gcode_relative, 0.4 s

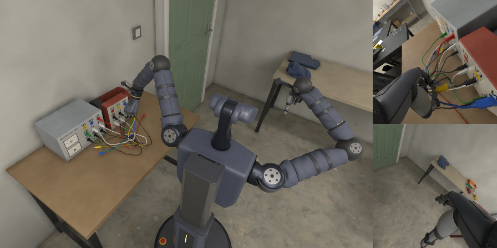R 506 -186 397, 0 0 -100, 100 0 0, 96, tips 15 -12 123, 21 106 124, 4 106 125, -13 107 122, -28 104 102. L 233 639 135, 19 9 -98, 98 6 20, 0, tips 17 -37 106, 19 -53 108, 6 -46 62, -10 -43 55, -22 -42 50. Base. Camera -583 -149 1107, 66 32 -68, 49 -87 7

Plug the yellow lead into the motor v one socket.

T2 G91 G1 X1.0 Y8.2 Z-0.8 A1.3 B0.0 C-0.1 S0.0
